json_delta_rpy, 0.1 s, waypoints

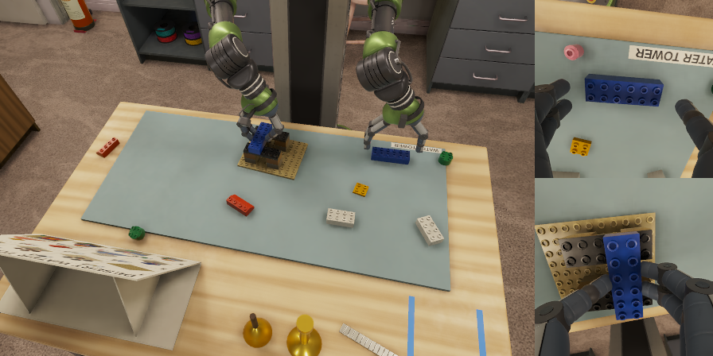R 407 -33 81, 2 -4 -100, -11 -99 4, 25, tips 0 -19 143, 12 23 146, -12 23 145. L 356 302 60, 0 0 -100, -2 100 0, 111, tips 0 65 145, 12 -63 147, -12 -63 147. Base. Camera 1065 199 816, -57 -20 -80, -24 97 -6

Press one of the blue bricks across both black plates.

{"right": {"position": {"x": -1.1, "y": -0.9, "z": -12.5}, "rotation": {"roll": -1.5, "pitch": 0.6, "yaw": 0.0}, "grip": 0.08, "thumb": {"thumb_x": 0.0, "thumb_y": 29.5, "thumb_z": -15.0}, "index": {"index_x": 0.0, "index_y": -27.3, "index_z": -10.0}, "middle": {"middle_x": 0.0, "middle_y": -25.3, "middle_z": -9.0}}, "left": {"position": {"x": 1.3, "y": 0.8, "z": 0.0}, "rotation": {"roll": -0.1, "pitch": 0.1, "yaw": -0.5}, "grip": 0.87, "thumb": {"thumb_x": 0.0, "thumb_y": -0.1, "thumb_z": -0.2}, "index": {"index_x": 0.0, "index_y": 0.0, "index_z": -0.6}, "middle": {"middle_x": 0.0, "middle_y": 0.0, "middle_z": -0.6}}, "base": {"forward": 0.8, "left": -0.1, "turn_left": 0.0}}
